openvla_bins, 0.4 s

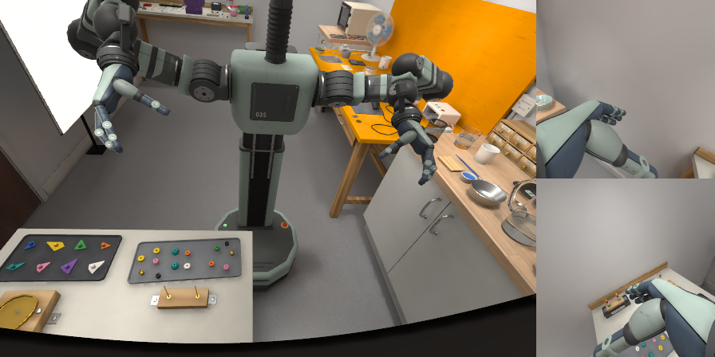R -219 -88 429, 68 72 9, -66 67 -34, 81, tips 13 -10 103, 18 89 104, 3 90 105, -11 90 102. L 300 -27 557, -61 78 -15, -77 -54 36, 81, tips 13 10 103, 18 -89 104, 3 -89 105, -11 -90 102. Base. Camera 682, 9 -73 -68

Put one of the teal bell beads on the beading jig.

126 127 129 128 128 128 255 128 128 128 128 128 128 128 128 128 128 128 128 126 127 128 128 128 128 255 128 128 128 128 128 128 128 128 128 128 128 128 127 128 128
